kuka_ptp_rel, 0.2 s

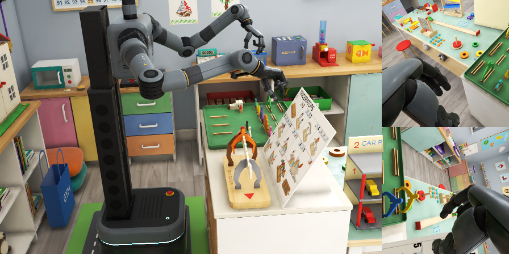R joints 23 71 -21 107 56 -46 -16, 658 -364 232, 44 -30 -85, 71 69 13, 23, tips 17 19 123, 26 74 125, 6 44 75, -13 40 66. L joints 39 37 0 91 60 -97 7, 633 275 255, -21 -24 -95, -92 36 12, 42, tips 17 -17 124, 26 -76 125, 6 -76 124, -13 -40 66. Torso joints 636. Base. Camera 344 -1961 814, -2 92 -40, 100 0 -6

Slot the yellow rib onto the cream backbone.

R: PTP_REL {A1 8.61, A2 -3.86, A3 -5.13, A4 -5.50, A5 5.06, A6 -1.06, A7 -10.11}
L: PTP_REL {A1 -0.02, A2 0.00, A3 0.01, A4 0.05, A5 0.00, A6 -0.01, A7 0.02}
L: GRIP(42.2)
